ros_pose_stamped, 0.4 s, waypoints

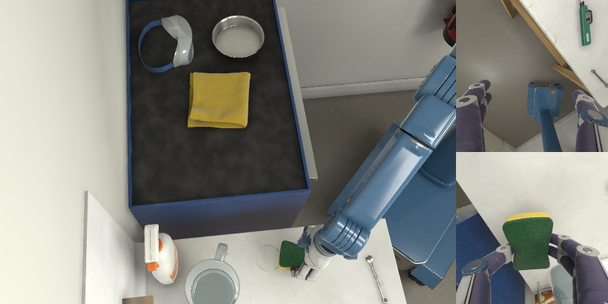R 730 -249 71, 16 -15 -98, 86 50 6, 43, tips 0 -31 146, 12 30 147, -12 30 147. L 662 225 209, 0 0 -100, 0 -100 0, 126, tips 0 75 145, 12 -74 147, -12 -74 147. Camera 988 -267 1125, -31 -25 -92, -63 78 0
right_pose: {position: {x: 0.7304, y: -0.2491, z: 0.0715}, orientation: {x: 0.499, y: 0.860, z: -0.025, w: 0.106}}
right_gripper: {position: 0.0435}
right_thumb: {thumb_x: 0.0000, thumb_y: -0.0307, thumb_z: 0.1458}
right_index: {index_x: 0.0115, index_y: 0.0297, index_z: 0.1470}
right_middle: {middle_x: -0.0115, middle_y: 0.0300, middle_z: 0.1470}
left_pose: {position: {x: 0.6623, y: 0.2248, z: 0.2090}, orientation: {x: -1.000, y: -0.001, z: -0.001, w: 0.000}}
left_gripper: {position: 0.1261}
left_thumb: {thumb_x: 0.0000, thumb_y: 0.0751, thumb_z: 0.1454}
left_index: {index_x: 0.0115, index_y: -0.0741, index_z: 0.1465}
left_middle: {middle_x: -0.0115, middle_y: -0.0741, middle_z: 0.1465}

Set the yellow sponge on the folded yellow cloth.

right_pose: {position: {x: 0.7129, y: -0.2815, z: 0.1490}, orientation: {x: 0.492, y: 0.863, z: -0.022, w: 0.110}}
right_gripper: {position: 0.0302}
right_thumb: {thumb_x: 0.0000, thumb_y: -0.0269, thumb_z: 0.1456}
right_index: {index_x: 0.0115, index_y: 0.0268, index_z: 0.1467}
right_middle: {middle_x: -0.0115, middle_y: 0.0271, middle_z: 0.1466}
left_pose: {position: {x: 0.6611, y: 0.2245, z: 0.2086}, orientation: {x: -1.000, y: 0.000, z: -0.002, w: 0.000}}
